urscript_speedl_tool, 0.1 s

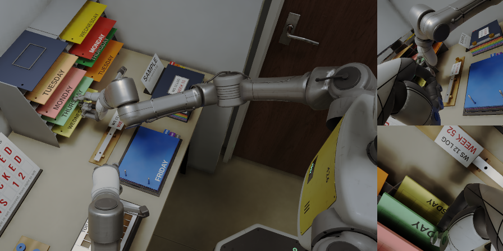R -290 990 766, -93 19 30, 18 98 -5, 0, tips 18 45 133, 18 58 135, 7 47 74, -11 44 65. L -136 968 458, -5 96 26, 20 27 -94, 0, tips 25 -68 95, 24 -59 110, 6 -43 69, -11 -41 63. Base. Camera 1128, 6 82 57, 100 -8 0

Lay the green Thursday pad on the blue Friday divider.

speedl(in_tool([-0.005, 0.014, -0.186, 0.42, 0.04, 0.03]), a=5) # right
rq_move(255) # right
set_thumb([0.000, 0.000, 0.000]) # right
set_index([0.000, 0.000, 0.000]) # right
set_middle([0.000, 0.000, -0.017]) # right
set_ring([0.000, 0.000, 0.000]) # right
speedl(in_tool([0.000, 0.000, 0.000, 0.00, 0.00, 0.00]), a=5) # left
rq_move(255) # left
set_thumb([0.000, 0.000, 0.000]) # left
set_index([0.000, 0.000, 0.000]) # left
set_middle([0.000, 0.000, 0.000]) # left
set_ring([0.000, 0.000, 0.000]) # left
set_base([0.000, 0.000, 0.00])
